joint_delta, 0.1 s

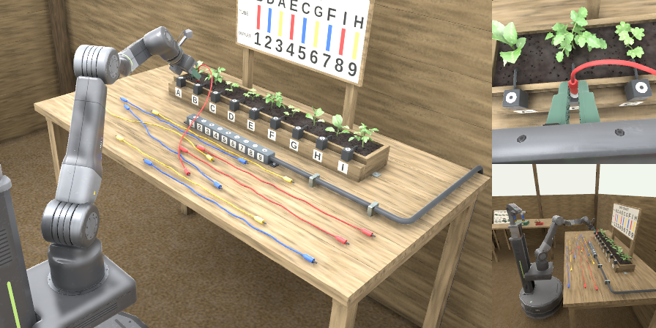R joints -34 42 51 -29 52 44, 755 292 124, 70 1 -72, 1 -100 0, 10. Torso joints 187. Base. Camera -504 -1163 866, 63 59 -50, 70 -71 4

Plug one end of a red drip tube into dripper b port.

R500502511496489508490 B500500500
